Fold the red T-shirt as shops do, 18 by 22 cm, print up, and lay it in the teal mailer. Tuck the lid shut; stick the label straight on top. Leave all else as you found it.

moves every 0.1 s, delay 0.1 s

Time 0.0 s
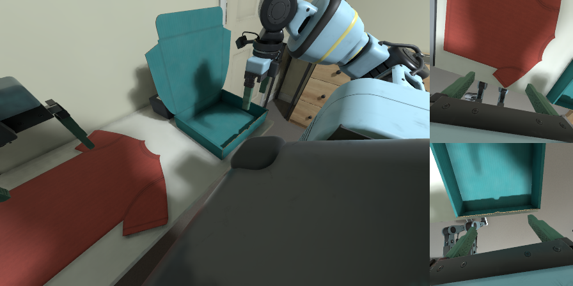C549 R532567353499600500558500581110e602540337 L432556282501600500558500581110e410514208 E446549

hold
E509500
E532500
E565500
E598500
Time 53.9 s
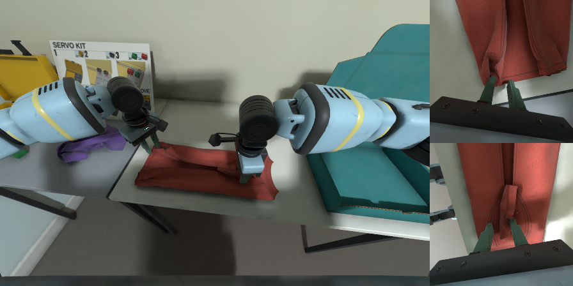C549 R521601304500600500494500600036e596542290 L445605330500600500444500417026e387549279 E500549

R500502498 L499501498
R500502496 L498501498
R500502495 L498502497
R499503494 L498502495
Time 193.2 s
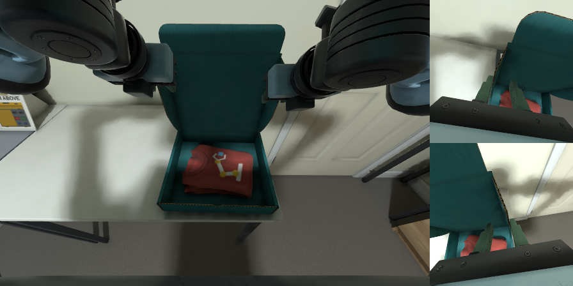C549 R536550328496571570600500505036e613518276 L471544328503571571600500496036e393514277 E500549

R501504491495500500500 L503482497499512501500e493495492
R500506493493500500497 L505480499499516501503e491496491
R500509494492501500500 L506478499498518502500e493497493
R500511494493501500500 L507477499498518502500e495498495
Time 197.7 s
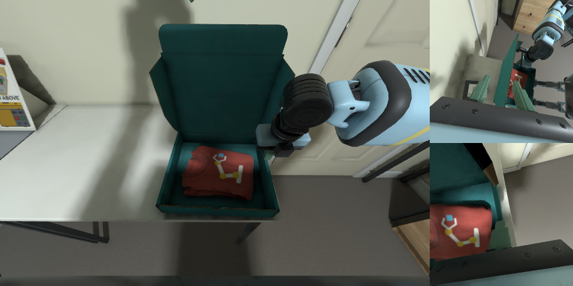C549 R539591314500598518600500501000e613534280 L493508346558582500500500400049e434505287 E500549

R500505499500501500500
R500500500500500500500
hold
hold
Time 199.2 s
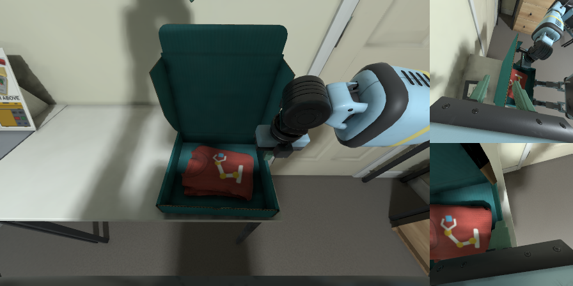C549 R539591314500598518600500500000e613535281 L493508346558582500500500400049e434505287 E500549

R500503501
R500503503
R500503505
R500503506
R499503505
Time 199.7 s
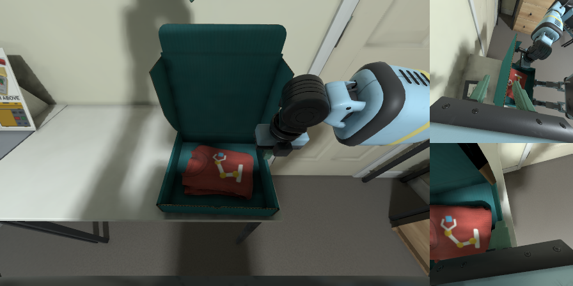C549 R539591315500598517600500500000e612535281 L493508346558582500500500400049e434505287 E500549

R499503505
R500503506
R500503506
R500503506
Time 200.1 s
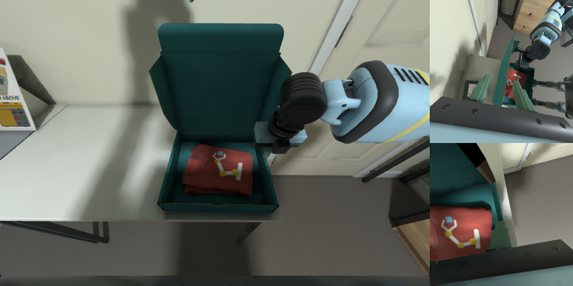C549 R539591317500598517600500500000e612535281 L493508346558582500500500400049e434505287 E500549

R500503506
R500503505
R500503505
R500503505
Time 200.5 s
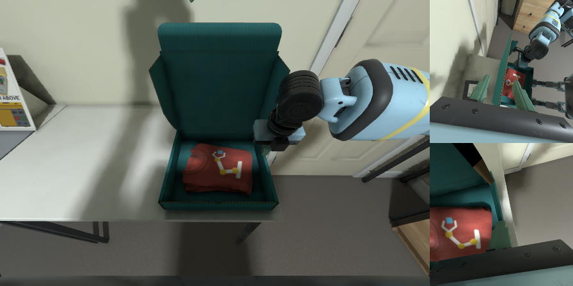C549 R539591319500598517600500500000e611535282 L493508346558582500500500400049e434505287 E500549

R500504504
hold
R500503502
hold
hold
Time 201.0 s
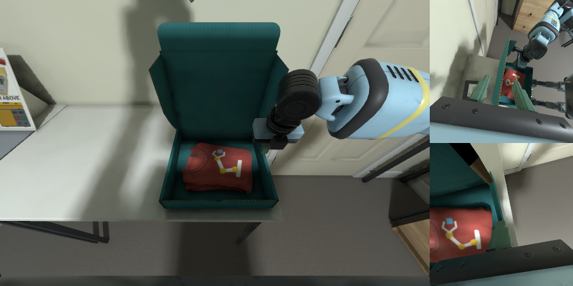C549 R538591320500598517600500500000e610536282 L493508346558582500500500400049e434505287 E500549

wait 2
L500501500500500500497
L500503500500500500497
L500504500
L500504500
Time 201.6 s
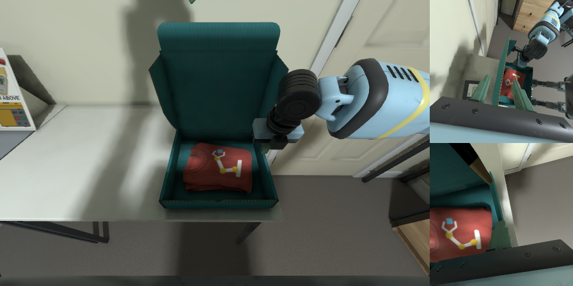C549 R538591320500598517600500500000e610536282 L493509346558582500500500400046e433506287 E500549

L500505500500500500494
L499506499
L499507499500500500495
L500509499
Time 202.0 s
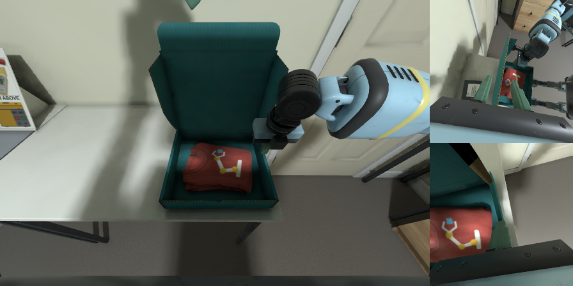C549 R538591320500598517600500500000e610536282 L492511345557582500500500400035e431508288 E500549

L500510499500500500495
L499510500
L500510500500499500494
L500510501
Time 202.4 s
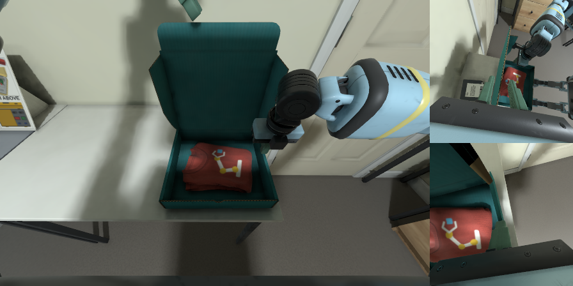C549 R538591320500598517600500500000e610536282 L492515345557582500500500400025e427511289 E500549

L500511501500500500496
L500513501
L500513501500500500494
L500511501
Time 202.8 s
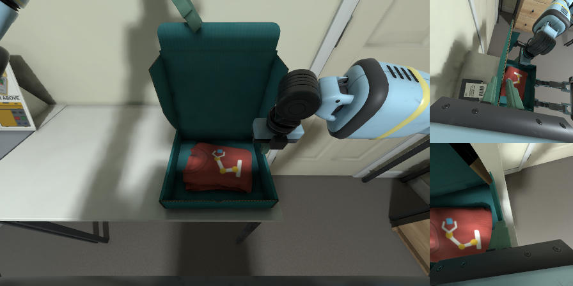C549 R538591320500598517600500500000e610536282 L492520345557582501501500400015e424515290 E500549

L500509500500500500497
L500506500
L500505501501500500500
L500504501503500500500
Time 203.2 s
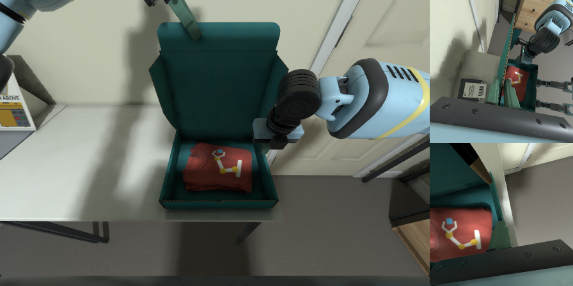C549 R538591320500598517600500500000e610536282 L492523345557582501501501400011e421517290 E500549

L500503500504500500497
L500501500505500500500
L500500501506500500500e489499496
L500500500508500500500
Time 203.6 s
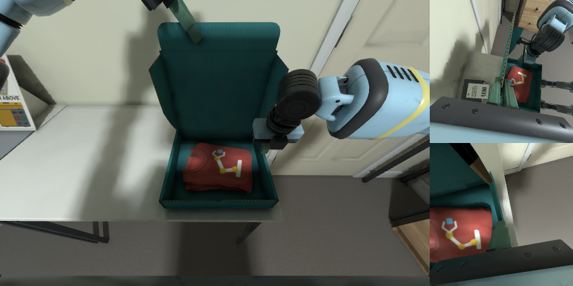C549 R538591320500598517600500500000e610536282 L492524345558582507501507400006e418519290 E500549

L500500499511500500500
L500501499513500500500
L500501499514500500500
L500501499515500500500
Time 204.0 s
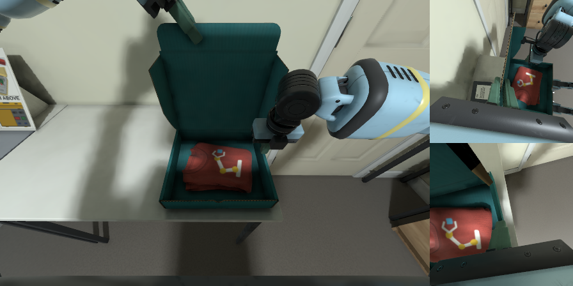C549 R538591320500598517600500500000e610536282 L492524344557579521501524403008e412519289 E500549

L500501499516500501500
L500501498516500501500
L500502498517500500497
L500502499518500500506e481504492
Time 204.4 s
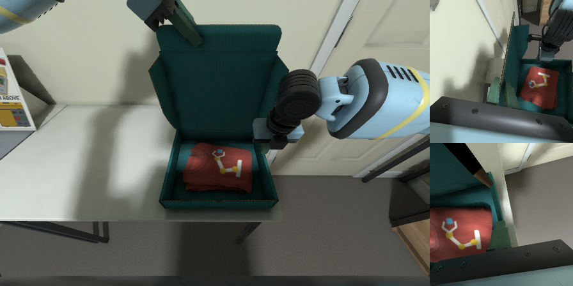C549 R538591320500598517600500500000e610536282 L492524343557573538501546411010e405522286 E500549

L500503500518500500500
L500503499518500500500
L500503499517499500500
L500503500517499500500
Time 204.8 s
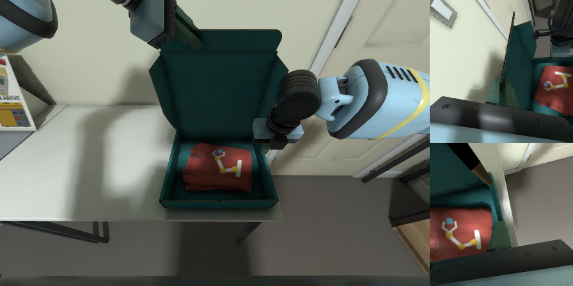C549 R538592320500598518600500500000e610536282 L492525341557560556501568426009e397524283 E500549

L500504500517500501500
L500503500515500501500
L500503501513500500500
L500503501511500500500
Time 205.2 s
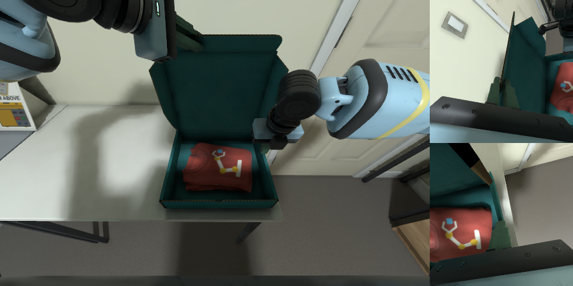C549 R538592320500598518600500500000e610536282 L493526340557546568500583443009e393527281 E500549

L500503501510500500500
L500502501508500500500
L500502502506500500500
L500502502504500500500
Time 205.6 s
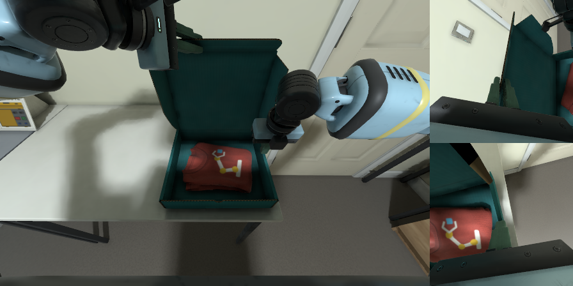C549 R538592320500598517600500500000e610536282 L493526340557537573500589455009e391530280 E500549

L499501502503499500500
hold
L499501502
hold
hold
